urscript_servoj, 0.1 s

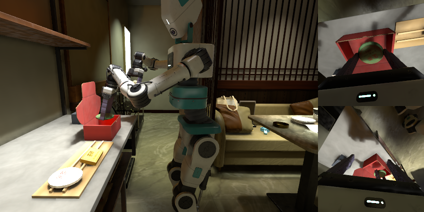R joints 89 62 -78 134 86 -82 36, 393 -180 217, 28 20 -94, -59 81 0, 128. L joints 59 13 -59 93 46 -103 55, 519 39 115, 26 -3 -97, 10 99 0, 97. Torso joints 388. Base. Camera 303 1023 373, -9 -97 -21, -100 9 1
servoj([1.5468, 1.0905, -1.3529, 2.3363, 1.4965, -1.4359, 0.6209]) # right
rq_move(0) # right
servoj([1.0350, 0.2315, -1.0311, 1.6185, 0.7982, -1.8021, 0.9666]) # left
rq_move(61) # left
set_torso([0.388])
set_base([0.000, 0.000, 0.0000])

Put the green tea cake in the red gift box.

servoj([1.0384, 0.2033, -1.0367, 1.6024, 0.7896, -1.8008, 0.9772]) # left
rq_move(73) # left
set_base([0.000, 0.000, 0.0003])
